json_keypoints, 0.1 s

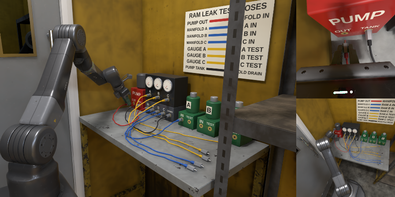R 660 390 46, 53 13 -83, 3 -99 -14, 15. Base. Camera -31 -711 376, 59 77 -23, 79 -61 0
{"arm": {"points": [596.2, 373.9, 146.0, 659.9, 406.9, 48.3, 661.0, 372.6, 43.5]}, "base": [0.0, 0.0, 0.000]}

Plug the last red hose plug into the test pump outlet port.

{"arm": {"points": [599.0, 374.4, 145.4, 662.8, 400.2, 46.6, 663.4, 380.4, 43.9]}}
